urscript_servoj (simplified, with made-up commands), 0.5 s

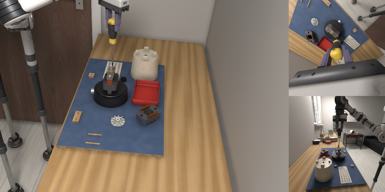R joints 55 116 -67 107 -58 102 -10, 642 52 323, 0 0 -100, -95 31 0, 32. Torso joints 601. Base. Camera 1122 -900 827, -26 75 -61, 92 38 8
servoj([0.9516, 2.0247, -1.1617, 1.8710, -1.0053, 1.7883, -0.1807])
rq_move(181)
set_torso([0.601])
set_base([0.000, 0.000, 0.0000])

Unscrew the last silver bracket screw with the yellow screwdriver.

servoj([0.9530, 2.0347, -1.1725, 1.8623, -0.9976, 1.7769, 0.9497])
rq_move(255)
set_base([0.000, 0.000, -0.0001])
